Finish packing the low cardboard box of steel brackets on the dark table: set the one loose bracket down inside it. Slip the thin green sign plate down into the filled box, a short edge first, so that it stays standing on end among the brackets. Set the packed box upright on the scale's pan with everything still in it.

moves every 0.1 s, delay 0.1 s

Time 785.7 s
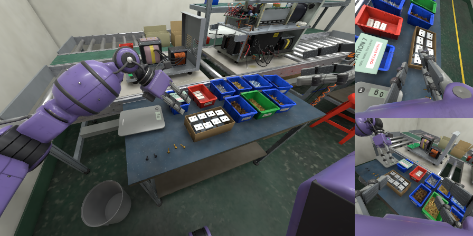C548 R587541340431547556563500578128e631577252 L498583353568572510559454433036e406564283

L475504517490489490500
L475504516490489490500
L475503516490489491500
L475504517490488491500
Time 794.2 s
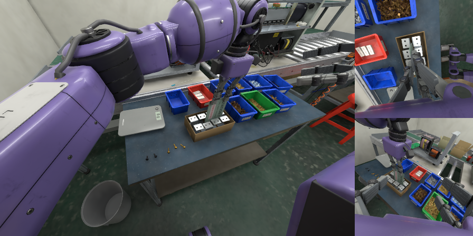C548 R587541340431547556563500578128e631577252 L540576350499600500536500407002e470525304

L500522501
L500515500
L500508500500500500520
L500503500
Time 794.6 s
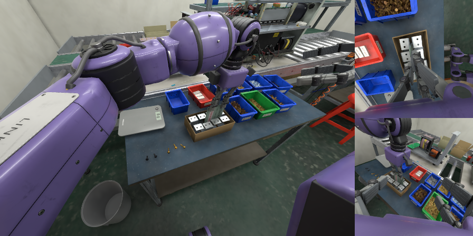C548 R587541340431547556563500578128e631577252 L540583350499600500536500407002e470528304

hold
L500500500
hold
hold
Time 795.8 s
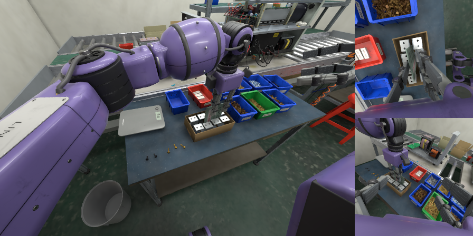C548 R587541340431547556563501578128e631577252 L539585350511599505537501407040e459532305

L497506499504500487540
L497506499504500487540
L498506498504501487540e470524495
L498506498504500487540
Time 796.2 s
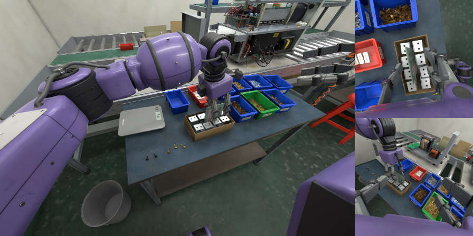C548 R587541340431547556563501578128e631578252 L538588349530595512536500407072e445541304

L497506499504500488540
L497505499503500491540
L499504499502500494500
hold
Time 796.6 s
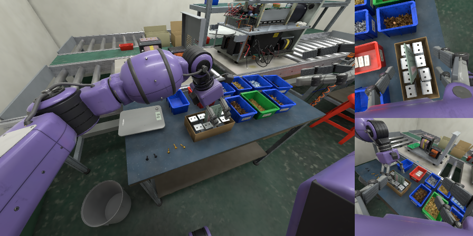C548 R587541340431547556563501578128e631578252 L537590348543589517536500407112e436549301

hold
hold
hold
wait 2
L499503500501500497500
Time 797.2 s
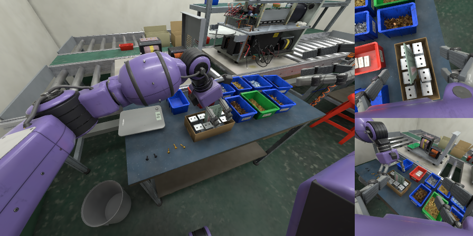C548 R587541340431547556563500578128e631578252 L537590348543589517536500407128e436549301

L499508500502500495500
L499513500503500492500
L500516499504500490500
L498518499504500489500
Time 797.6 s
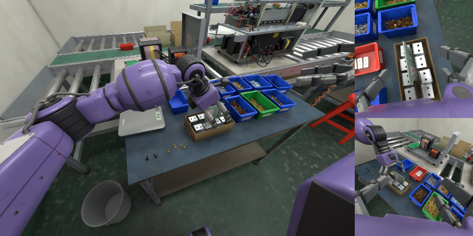C548 R587541340431547556563500578128e631578252 L537594348551583520536500407128e430557297

L498519500504500489500
L499521500503500491500
L500521500503500493500
L500518500502500495500
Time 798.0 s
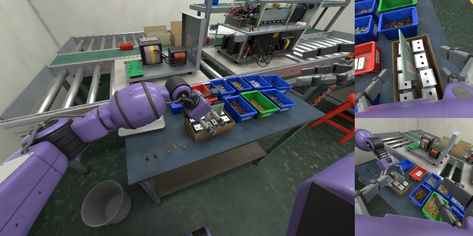C548 R587541340431547556563501578128e631578252 L536603348563574524536500407128e425568291

L500514499501500497500
L500507500501500498500
L500503500
hold
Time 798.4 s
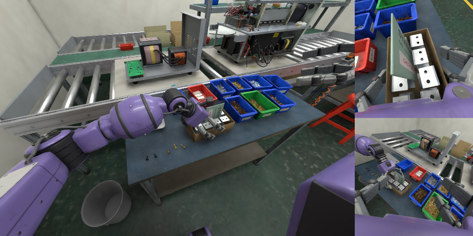C548 R587541340431547556563501578128e631578252 L536608348566571526536500407128e424572289

L500500500500500500481
hold
hold
hold
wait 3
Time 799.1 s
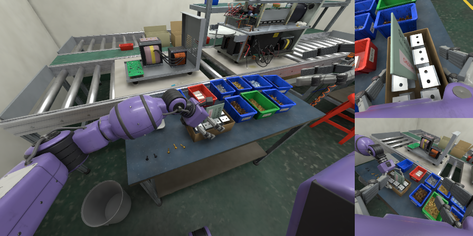C548 R587541340431547556563500578128e631578252 L536608348566570526536500407115e424572289

hold
hold
hold
L501495500
L500488499
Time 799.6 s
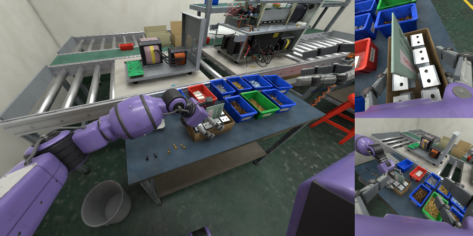C548 R587541340431547556563500578128e631578252 L536607348566571526536500407113e424572289

L495476499
L485472498
L469479495500501500500
L455490493
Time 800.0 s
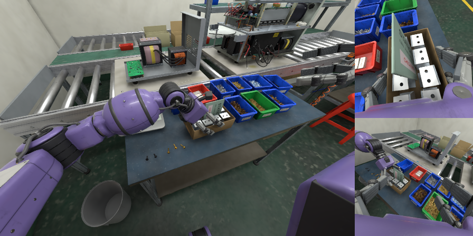C548 R587541340431547556563501578128e630578252 L532599347566571526536500407113e417567288

L447496492
L446499491500501500500
L446499491500502500500e460493472
L446499491e462492471
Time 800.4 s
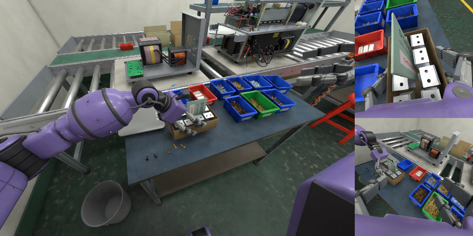C548 R587541340431546556563501578128e631578251 L509598343566571525534501406113e399566276

L445498491499501500500e465492469
L445499491e468492467
L445499492500501500500e470491466
L446500492500501500500e473491467
